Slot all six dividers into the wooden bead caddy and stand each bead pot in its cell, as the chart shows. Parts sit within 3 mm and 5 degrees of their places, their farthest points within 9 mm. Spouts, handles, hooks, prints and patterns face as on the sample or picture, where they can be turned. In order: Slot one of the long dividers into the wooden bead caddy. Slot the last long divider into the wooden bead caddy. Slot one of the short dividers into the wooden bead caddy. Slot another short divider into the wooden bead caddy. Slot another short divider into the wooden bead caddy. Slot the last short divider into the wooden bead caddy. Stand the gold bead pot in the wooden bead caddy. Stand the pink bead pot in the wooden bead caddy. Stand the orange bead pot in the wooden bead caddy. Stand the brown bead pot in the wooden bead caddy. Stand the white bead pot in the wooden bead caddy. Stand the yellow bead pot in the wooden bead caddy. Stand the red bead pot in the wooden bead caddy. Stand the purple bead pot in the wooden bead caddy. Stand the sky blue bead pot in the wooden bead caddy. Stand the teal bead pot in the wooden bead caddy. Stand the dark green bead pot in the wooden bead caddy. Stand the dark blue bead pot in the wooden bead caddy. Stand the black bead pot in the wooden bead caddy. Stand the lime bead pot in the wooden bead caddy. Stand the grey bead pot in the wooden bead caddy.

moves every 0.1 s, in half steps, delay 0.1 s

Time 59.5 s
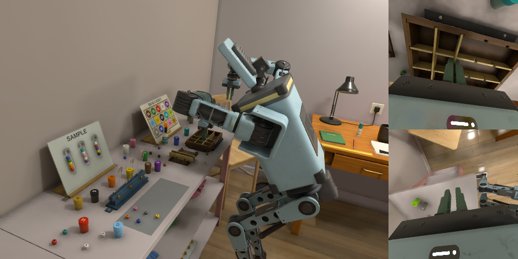C522 R568627700500600500592500461013e645572706 L527665616500600500537500593003e498591547

L500502498500500500510
hold
L500500500
hold
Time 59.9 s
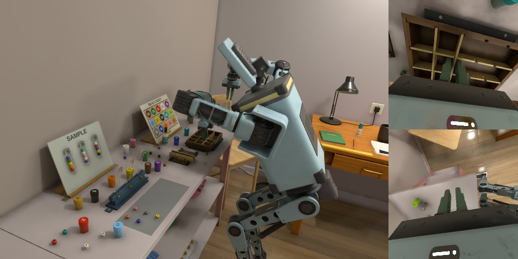C522 R568627700500600500592500461013e645572706 L527665616500600500537500593013e498591547

hold
hold
L498482500
L495462497
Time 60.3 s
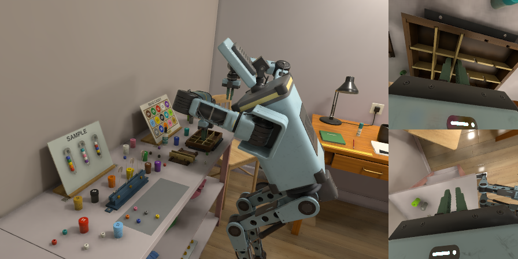C522 R568627700500600500592500461013e645572706 L527665616500600500537500593013e498591547

L486442478
L474434454
L458448424
L448470402500502500500
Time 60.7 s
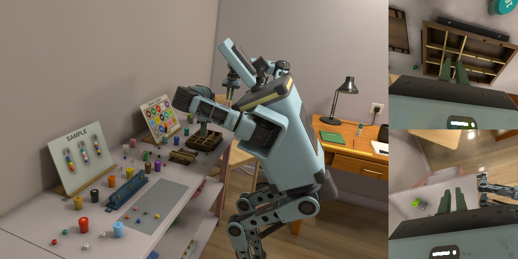C522 R568627700500600500592500461013e645572706 L525656613500600500537500593013e497585540

L444490388e487492378
L441500386
L444506390
L445510396498502500500
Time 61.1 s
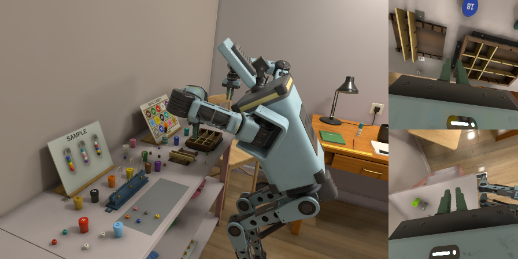C522 R568627700500600500592500461013e645572706 L512650588500600501538499593013e494583514

L454514411
L463514427
L475516452e512510453
L487516472e507506472
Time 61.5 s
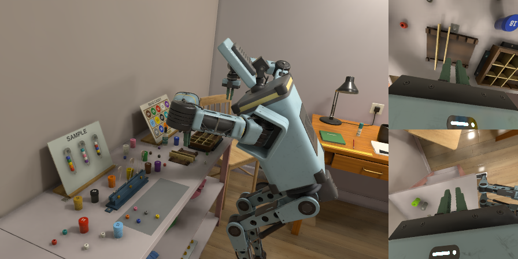C522 R568627700500600500592500461013e645572706 L502653569500600500538500592013e496588492

L494510489e503504491
Le500502498
hold
hold
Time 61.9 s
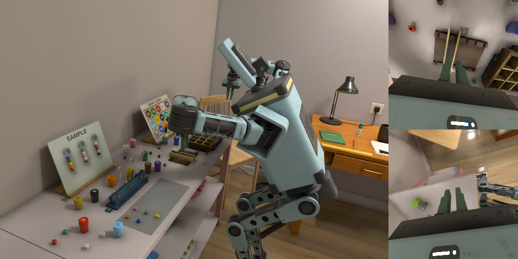C522 R568627700500600500592500461013e645572706 L500655565500600500538500592013e497589489

L508512497
L515524495500498498500
L513536496
L506542499500498500500
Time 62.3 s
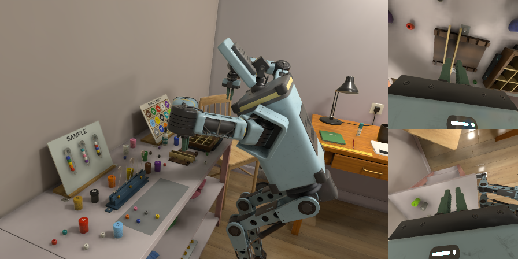C522 R568627700500600500592500461013e645572706 L502658564500600500538500593013e497590489

L502536500
L502526500
hold
L500504500
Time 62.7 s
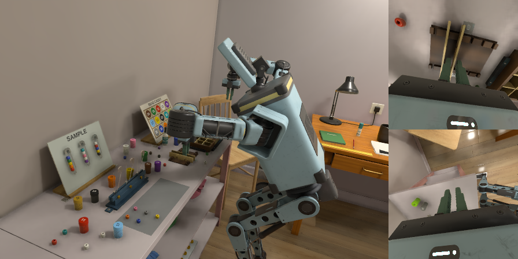C522 R568627700500600500592500461013e645572706 L502665564500600500537500593013e496594489

hold
L500500500500500500487
hold
hold
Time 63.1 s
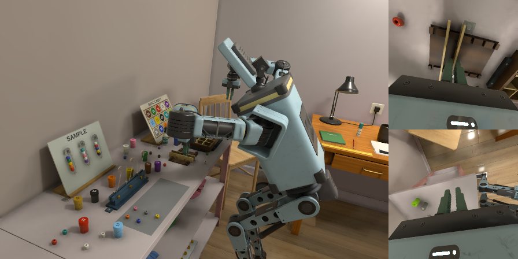C522 R568627700500600500592500461013e645572706 L502666564500600500537500593006e496594489

hold
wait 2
L500500500500500500510
hold
hold
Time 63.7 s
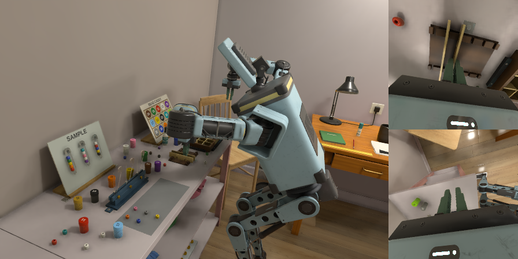C522 R568627700500600500592500461013e645572706 L503666564500600500537500593011e496594489

hold
L496500501
L489500504
L485500507e499494504
L485500507e499490506
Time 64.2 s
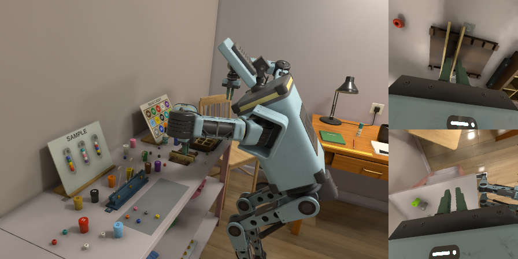C522 R568627700500600500592500461013e645572706 L501666565500600500537500593013e496594490

L489498504e500494500
hold
L500500500
hold
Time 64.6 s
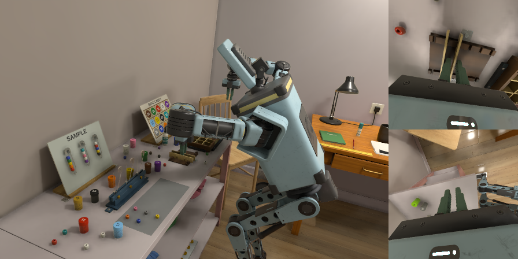C522 R568627700500600500592500461013e645573706 L499666565500600500537500593013e496593490

L500502500500500500487
L500500500
hold
hold
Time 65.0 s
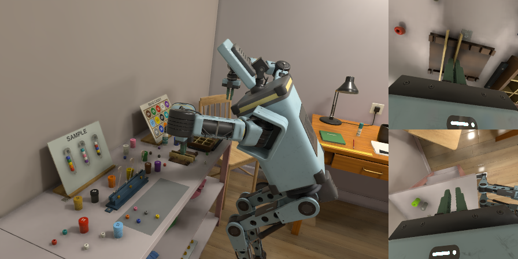C522 R568627700500600500592500461013e645573706 L499666566500600500537500593003e496593491

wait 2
L500484500
L502464502
L510446521
L522438543
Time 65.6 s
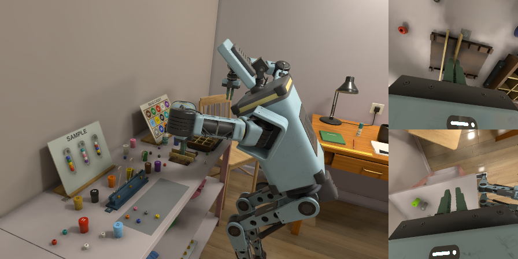C522 R568627700500600500592500461013e645573706 L499663566500600500537500593003e496592490

L538450575e489464577
L550472597e488466604
L556488608
L556498610
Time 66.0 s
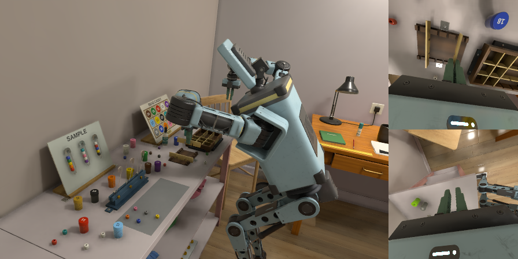C522 R568627700500600500592500461013e645573706 L507652580500600500537500593003e495584505

L556504610
L556506608
L553506606
L550510601500500502500e531500608
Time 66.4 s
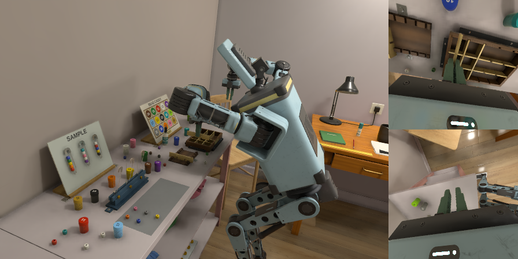C522 R568627700500600500592500461013e645573706 L519652604500600499537501593003e495584532

L544514586
L534514567
L522516543
L512514524
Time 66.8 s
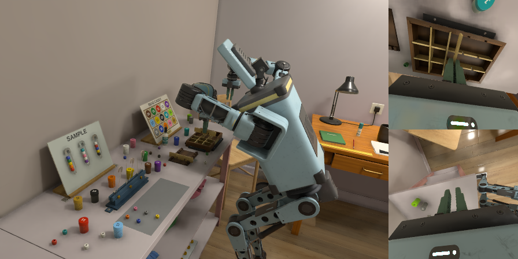C522 R568627700500600500592500461013e645573706 L529655622499600499537501593003e502585552

L506510509
hold
L500500500
hold
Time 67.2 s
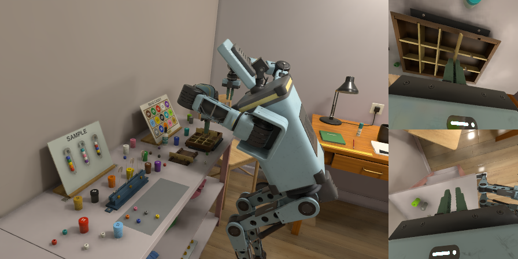C522 R568627700500600500592500461013e645573706 L530657625500600499537501593003e503587555

L500500500
L500504500
L502508500
L502510500
L502510500
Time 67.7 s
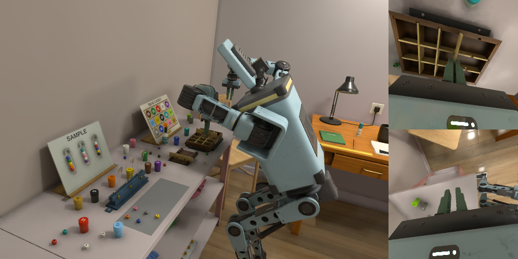C522 R568627700500600500592500461013e645573706 L531658625500600499537501593003e503587555

L500510500
L500510500
hold
hold
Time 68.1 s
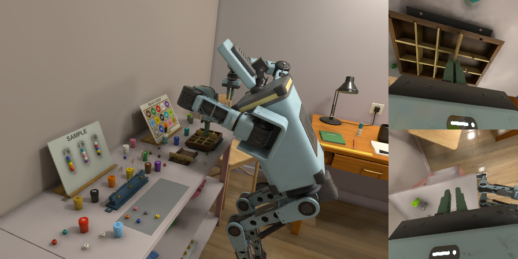C522 R568627700500600500592500461013e645573706 L531660626499600499537501593003e503588556

hold
L500508500
L500516500
L500520498
L500522498
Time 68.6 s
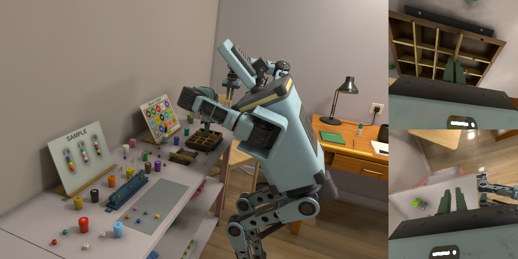C522 R568627700500600500592500461013e645573706 L531661626499600499537501593003e503589556

L500520498
L500520500
L500516500
L500514500
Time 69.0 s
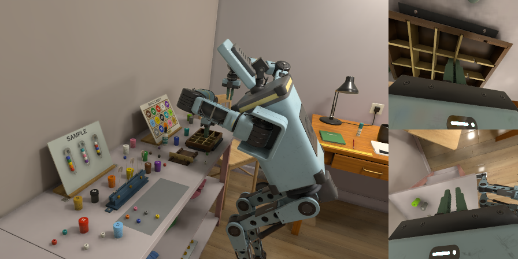C522 R568627700500600500592500461013e645573706 L531665626500600499537501593003e503591556

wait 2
L500506498
L500502498500500500510
hold
L500500500
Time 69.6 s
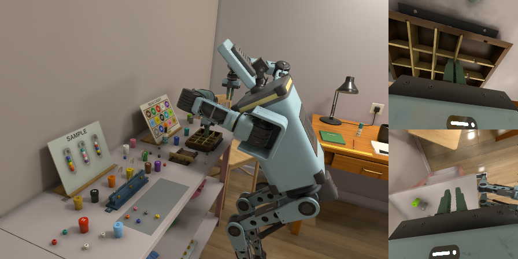C522 R568627700500600500592500461013e645573706 L531665626500600500537500593004e503591556

hold
hold
hold
L498482500
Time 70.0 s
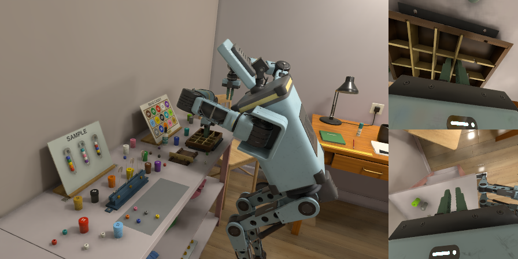C522 R568627700500600500592500461013e645573706 L531665625500600500537501593013e503591556

L495460497
L486440476
L473436448
L459450416
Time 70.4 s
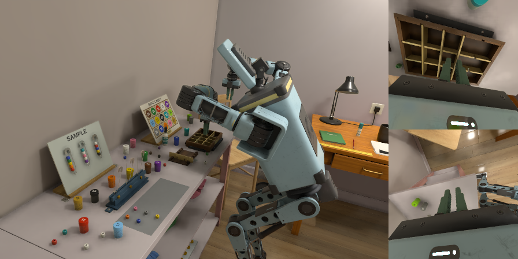C522 R568627700500600500592500461013e645573706 L529656622499600500537500593013e502587553

L449472395e468478390
L443488386e472486377
L443498384
L443504382
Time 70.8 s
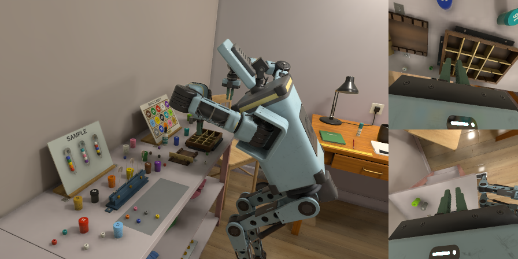C522 R568627700500600500592500461013e645573706 L517650600499600500537500593013e496582531

L443504384
L443506386
L446510390e517514379
L455512404500502498500
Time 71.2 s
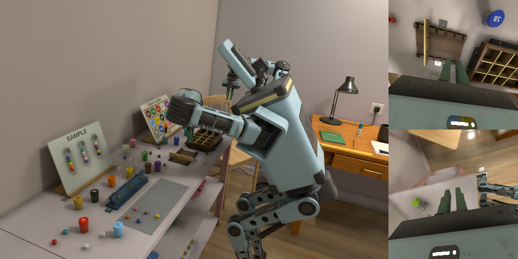C522 R568627700500600500592500461013e645573706 L507651578499600500537500593013e495585503

L464512423
L475516450
L485518470
L494512487
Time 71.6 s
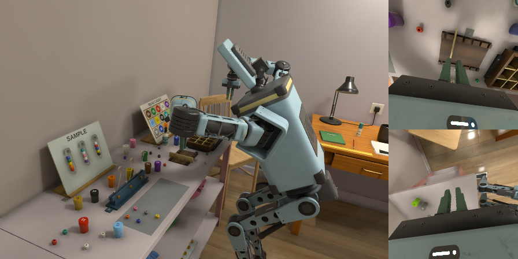C522 R568627700500600500592500461013e645573706 L498654561500600500538500593013e499589485

hold
hold
L498512502
L494526501500498500500
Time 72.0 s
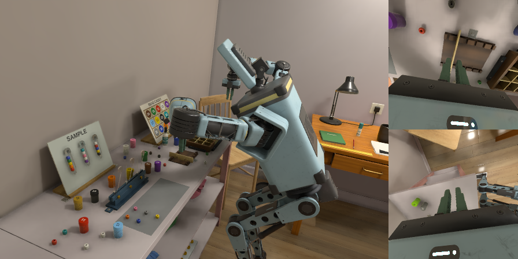C522 R568627700500600500592500461013e645573706 L498655559500600500538500593013e499590483

L496538501
L500542500
L500536500e496510503
L500524500
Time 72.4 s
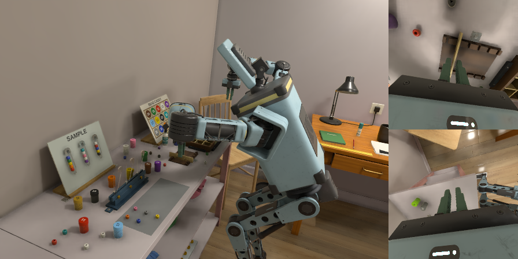C522 R568627700500600500592500461013e645573706 L497663560500600500537500593013e498594484

L500510502
hold
hold
L500500500500500502487
hold
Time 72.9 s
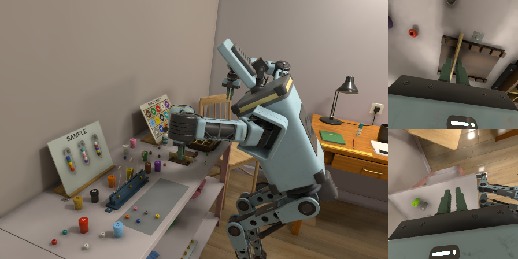C522 R568627700500600500592500461013e645573706 L497666560500600500537500593013e498594484

L500500500500500500500
hold
hold
hold
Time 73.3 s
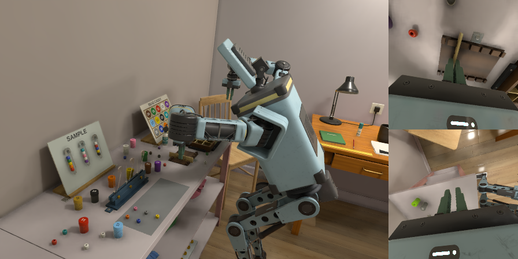C522 R568627700500600500592500461013e645573706 L497666560500600500537500593003e498594484

L500482498
L500462502
L510444523
L525438550
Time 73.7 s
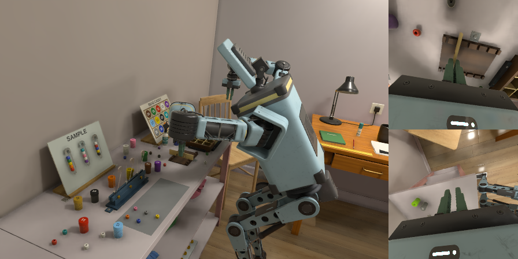C522 R568627700500600500592500461013e645573706 L497660560500600500537500593003e498593484

L539450581e482460582
L548472601e481462609
L554488610
L557496614
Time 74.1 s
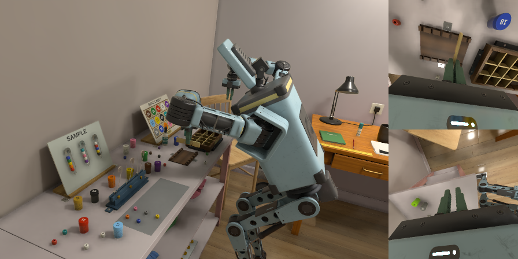C522 R568627700500600500592500461013e645573706 L506651578500600500537501593003e495585500

L557502614
L557504614
L554506612e520498624
L554506612
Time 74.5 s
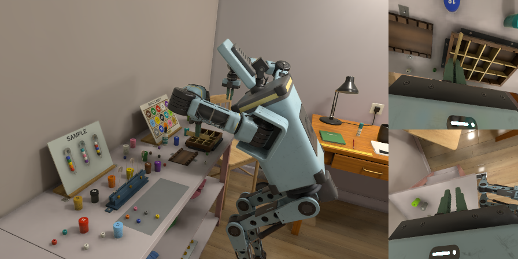C522 R568627700500600500592500461013e645573706 L519652603500600500537500593003e495584527

L554506610
L551508605
L544512590
L535514573
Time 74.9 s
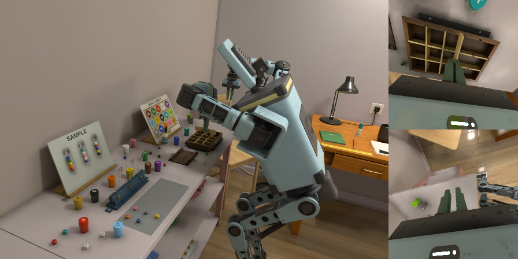C522 R568627700500600500592500461013e645573706 L530653626500600499537500593003e502585552

L523516549
L511514527
L504510510
L500504502
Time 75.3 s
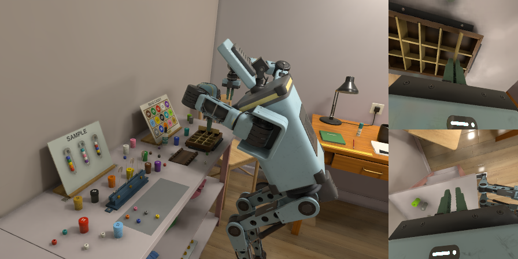C522 R568627700500600500592500461013e645573706 L534656635500600500537500593003e508589563

hold
hold
L502504500
L504506499
L504508499
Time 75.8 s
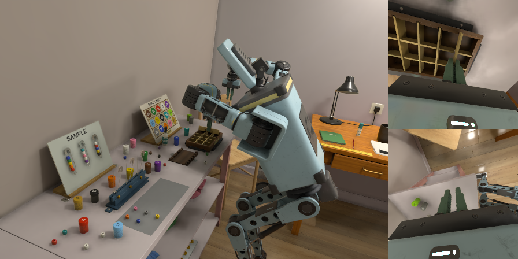C522 R568627700500600500592500461013e645573706 L535657635500600500537500593003e508589564

L502510500
L500512500
L500510500
L500506500
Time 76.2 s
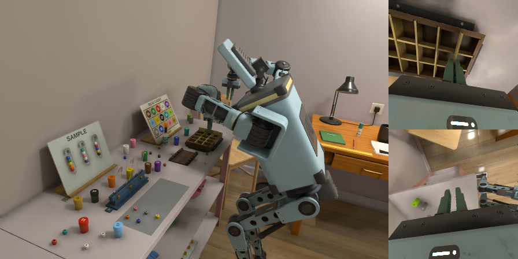C522 R568627700500600500592500461013e645573706 L535659635500600500537500593003e508590564

hold
hold
L500508500
L500516498
L500520498
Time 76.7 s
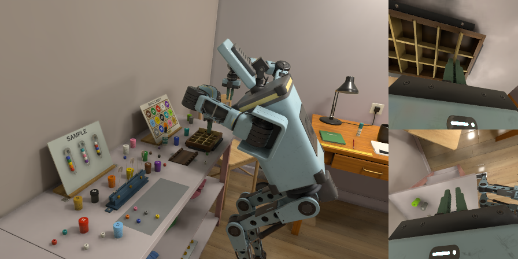C522 R568627700500600500592500461013e645573706 L535660635500600500537500593003e508591564

L500522500
L500520500
L500520500
L500516500
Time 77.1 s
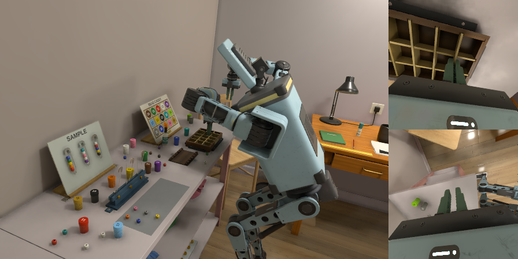C522 R568627700500600500592500461013e645573706 L535664635500600500537500593003e508593565

L500514498
hold
hold
L500506498
L500502498498500500510
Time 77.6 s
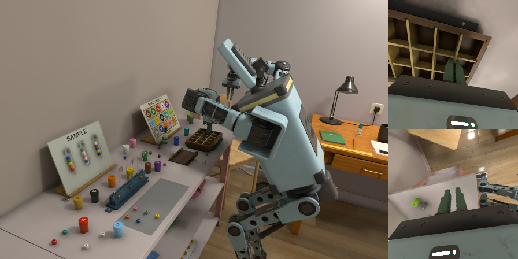C522 R568627700500600500592500461013e645573706 L535665635500600500537499593003e508593565

hold
L500500500
hold
hold
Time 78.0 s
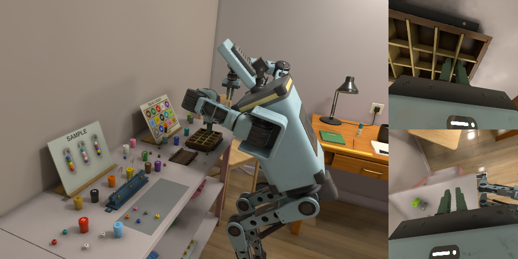C522 R568627700500600500592500461013e645573706 L535665635500600500537500593013e508593565

hold
L498482500
L496462499500498500529
L485438486502496502500
L472428468500494502500e484452456
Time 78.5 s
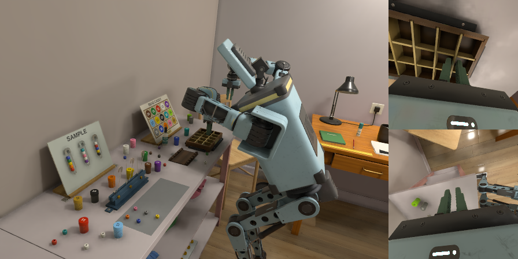C522 R568627700500600500592500461013e645573706 L535661635500600500537500593017e508591564

L447436442500490502500e472454432
L429456421501488504500e462468411
L417478409501486504500e460480397
L417490407501486504500e465488396
